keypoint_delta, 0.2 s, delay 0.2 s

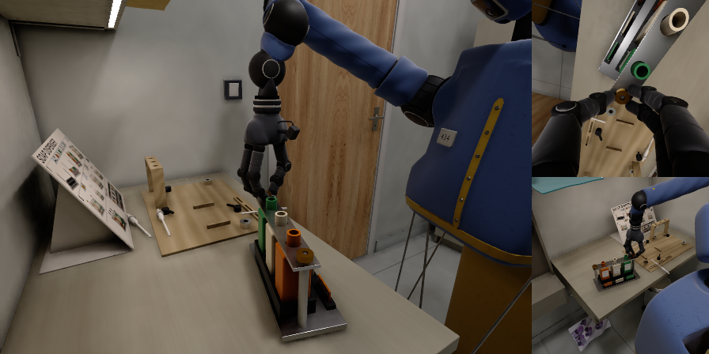R 2 238 628, 0 100 -1, -74 -1 -67, 18, tips 0 -21 177, 15 21 179, -15 20 178. Base. Camera 401, 0 31 95, 100 0 0

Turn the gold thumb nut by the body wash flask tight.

R498498501478499522522499478t500496500i500504499m500505500 B500500500
